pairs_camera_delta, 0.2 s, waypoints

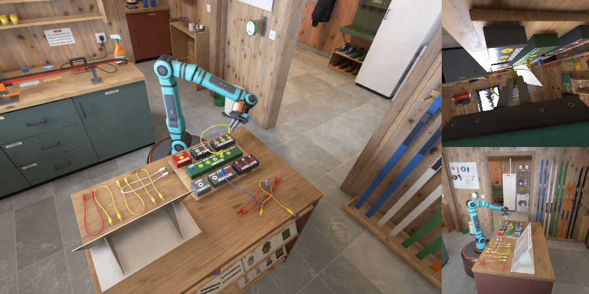R 60 -110 1398, -53 79 -31, 83 40 -39, 11. Base. Camera 979, 4 -74 -67

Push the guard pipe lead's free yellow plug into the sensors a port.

position x=+1 y=+5 z=+10 rotation rx=-0.4 ry=-0.6 rz=-0.2 grip=-11 | base forward=+0 left=+0 turn_left=+0.0
